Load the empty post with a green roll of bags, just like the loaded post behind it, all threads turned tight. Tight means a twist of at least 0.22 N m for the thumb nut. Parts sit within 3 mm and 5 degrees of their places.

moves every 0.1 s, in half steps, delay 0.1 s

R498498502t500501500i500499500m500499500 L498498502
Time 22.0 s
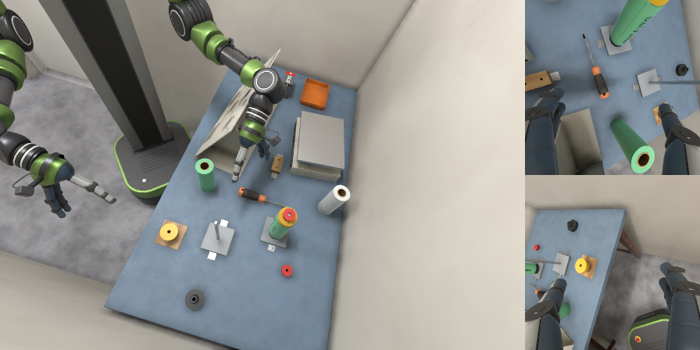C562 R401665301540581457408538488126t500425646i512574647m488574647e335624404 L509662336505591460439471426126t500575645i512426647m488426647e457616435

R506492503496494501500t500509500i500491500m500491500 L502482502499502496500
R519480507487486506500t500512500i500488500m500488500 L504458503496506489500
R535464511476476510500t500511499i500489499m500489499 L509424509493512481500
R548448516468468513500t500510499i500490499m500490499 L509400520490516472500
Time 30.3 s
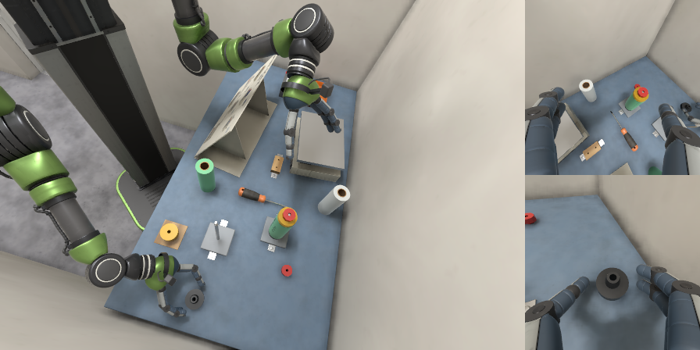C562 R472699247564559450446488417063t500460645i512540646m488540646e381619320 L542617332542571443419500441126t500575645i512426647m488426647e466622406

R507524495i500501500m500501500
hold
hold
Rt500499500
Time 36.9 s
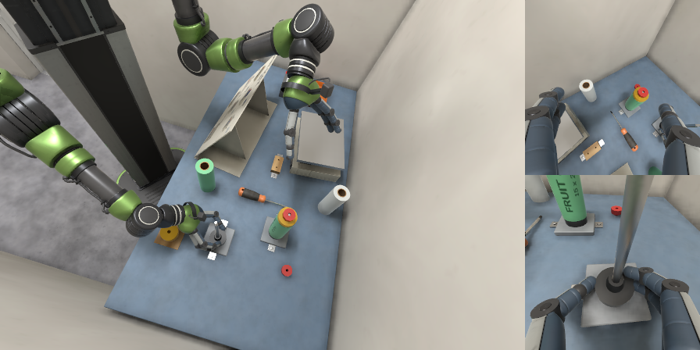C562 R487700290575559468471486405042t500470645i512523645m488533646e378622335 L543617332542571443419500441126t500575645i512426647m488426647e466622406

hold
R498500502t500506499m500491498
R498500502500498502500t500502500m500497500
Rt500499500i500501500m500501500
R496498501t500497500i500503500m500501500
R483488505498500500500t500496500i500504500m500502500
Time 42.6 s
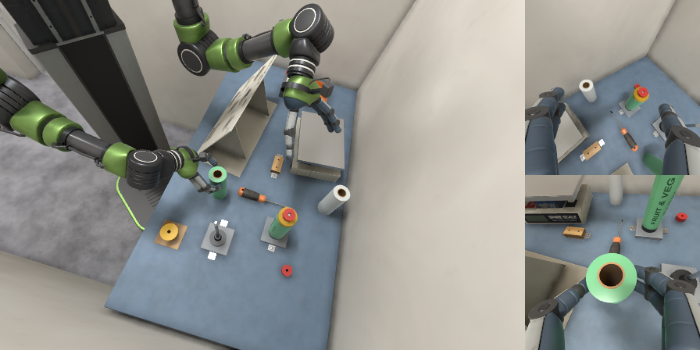C562 R483676331571571499499500400049t500467645i512532646m488533646e363624345 L543617332542571443419500441126t500575645i512426647m488426647e466622406

R498458500m500488498
R500426498
R501400496
R508374485502504500500
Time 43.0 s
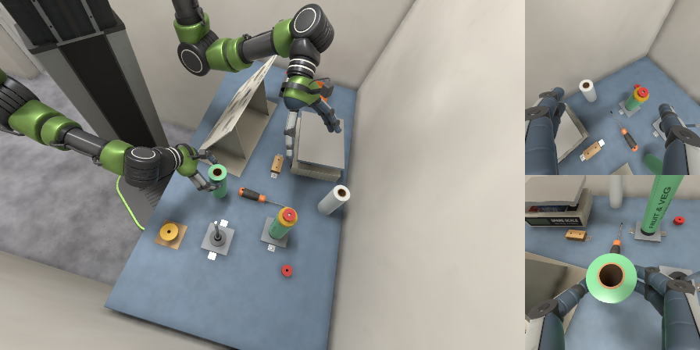C562 R483671331571571499499500400049t500467645i512532646m488533646e363624346 L543617332542571443419500441126t500575645i512426647m488426647e466622406

R512358476502506500500
R521352459500510500500
R525354445500512498500
R527362427500514498500
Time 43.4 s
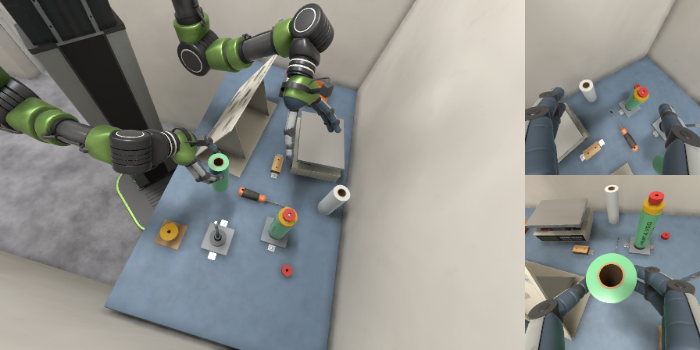C562 R485649328571571498496500400049t500467645i512532646m488533646e366624344 L542617332542571443419500441126t500575645i512426647m488426647e466622406

R526372413500516498500
R519390394500520500500
R508412380500522500500
R492442379500522500500
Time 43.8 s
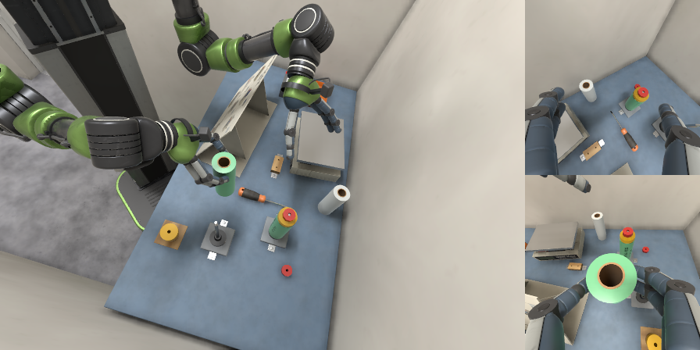C562 R490628314570570492487501401049t500467645i512532646m488533646e378622338 L543617332542571443419500441126t500575645i512426647m488426647e466622406

R479470387498518500500
R471490411498514500500
R472500435498512500500
R479502464
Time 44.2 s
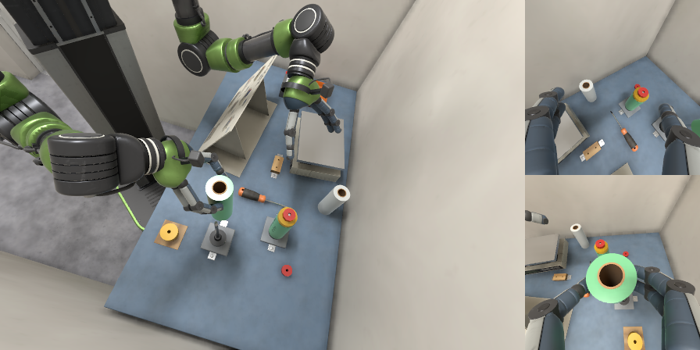C562 R488621295569571484477501403049t500467645i512532646m488533646e383621331 L543617332542571443419500441126t500575645i512426647m488426647e466622406

R488502484
hold
hold
hold
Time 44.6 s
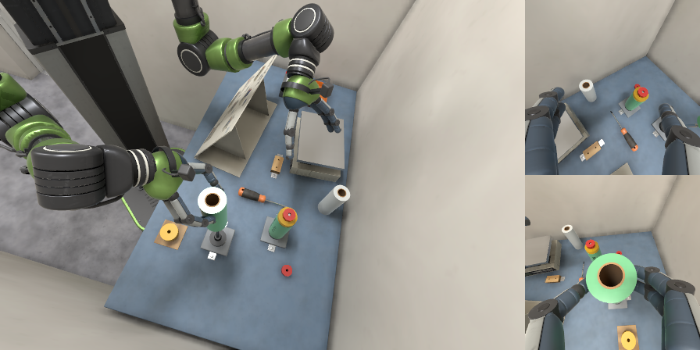C562 R486621290568571481474500404049t500467645i512532646m488533646e382621331 L542617332542571443419500441126t500575645i512426647m488426647e466622406

R498510502
R497524504
R497536504
R498542502
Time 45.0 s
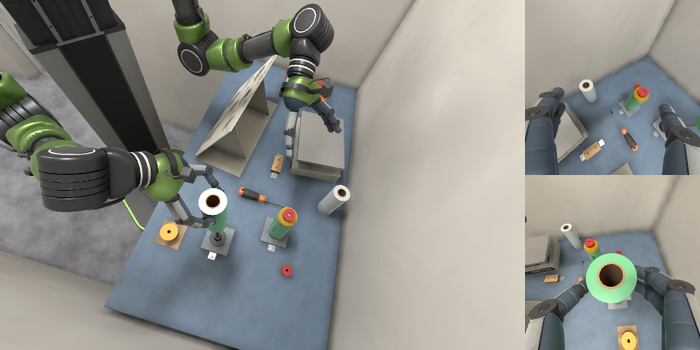C562 R486624290568571481474500404049t500467645i512532646m488533646e382621331 L543617332542571443419500441126t500575645i512426647m488426647e466622406

R498552502
R498564502
R496578501
R496588501
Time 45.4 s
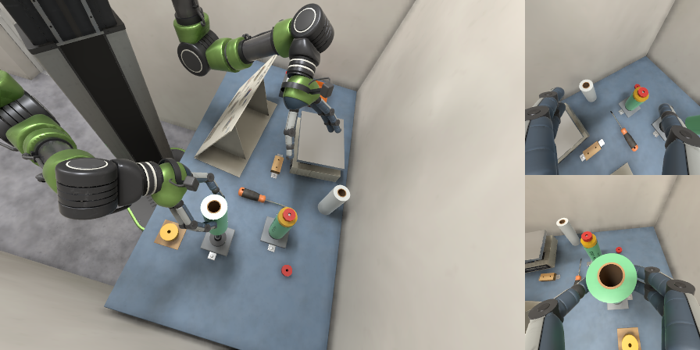C562 R486633290568571481474500404049t500467645i512532646m488533646e379622333 L542617332542571443419500441126t500575645i512426647m488426647e466622406

R496592501
R496594501
R498594502
R498592502
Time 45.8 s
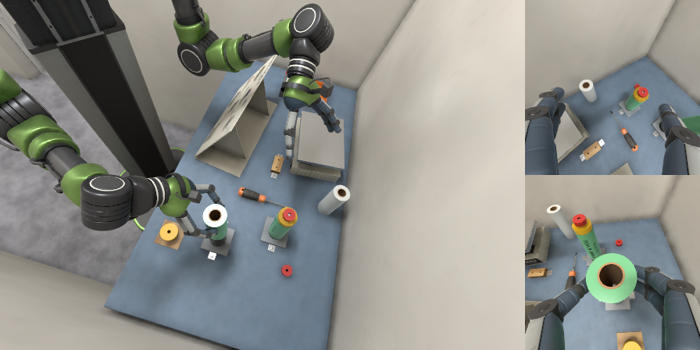C562 R486649290568571481474500404049t500467645i512532646m488533646e376623335 L542617332542571443419500441126t500575645i512426647m488426647e466622406

R498582502
R496570501
R496554501
R496542501
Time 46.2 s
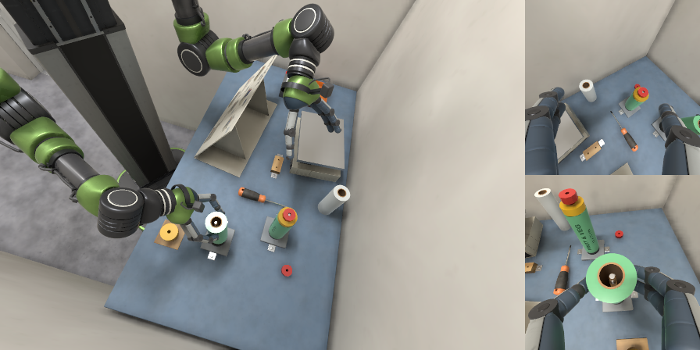C562 R486663290568570481474500404049t500467645i512532646m488533646e375623336 L543617332542571443419500441126t500575645i512426647m488426647e466622406

R496532501
R498526502
R498516502
hold
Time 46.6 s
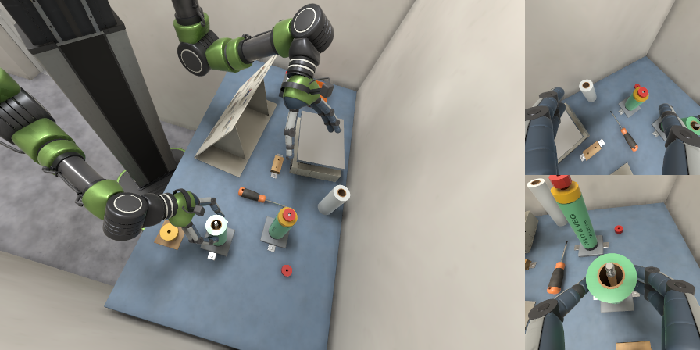C562 R486669290568571481474500404049t500467645i512532646m488533646e375623336 L542617332542571443419500441126t500575645i512426647m488426647e466622406

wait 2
R498498500500498500500t500511498i500489498m500491498
Rt500504500i500496500m500497500
R498498500500496500500t500499500i500501500m500501500
R496494501500498500500t500498500i500502500m500502500
